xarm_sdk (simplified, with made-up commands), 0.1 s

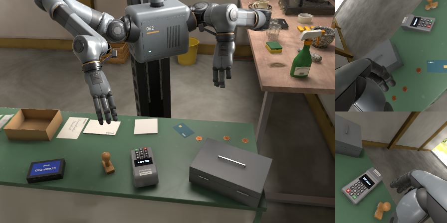R 508 -368 198, 0 0 -100, 100 0 0, 96, tips 17 -13 122, 29 106 123, 6 107 125, -18 107 121. L 549 58 240, -16 26 -95, -77 57 29, 57, tips 17 -4 124, 26 -77 125, 6 -78 125, -13 -40 67. Camera 1315 -459 766, -75 29 -60, 38 92 -3
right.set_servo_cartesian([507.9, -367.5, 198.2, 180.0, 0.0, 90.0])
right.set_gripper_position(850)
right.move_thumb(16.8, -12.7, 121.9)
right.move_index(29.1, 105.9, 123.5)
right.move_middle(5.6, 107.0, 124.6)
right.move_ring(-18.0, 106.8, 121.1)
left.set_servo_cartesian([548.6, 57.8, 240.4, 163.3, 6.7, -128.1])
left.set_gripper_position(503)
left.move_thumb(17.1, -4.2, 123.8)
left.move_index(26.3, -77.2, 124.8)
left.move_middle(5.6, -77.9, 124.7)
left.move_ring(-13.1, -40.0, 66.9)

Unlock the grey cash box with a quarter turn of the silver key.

right.set_servo_cartesian([508.1, -367.7, 197.9, 180.0, 0.0, 90.0])
left.set_servo_cartesian([568.8, 59.8, 226.8, 160.5, 4.8, -144.1])
left.set_gripper_position(335)
left.move_thumb(17.1, -15.0, 123.8)
left.move_index(25.6, -68.8, 124.8)
left.move_middle(5.6, -66.9, 124.7)
left.move_ring(-12.9, -39.7, 67.0)
